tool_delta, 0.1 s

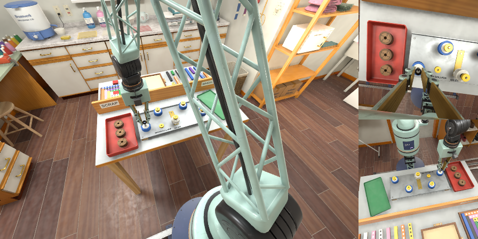R -204 609 513, 0 100 0, 94 0 33, 23. Camera 707, 0 76 65, 100 0 0

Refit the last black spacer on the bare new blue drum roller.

R500500507500500500490
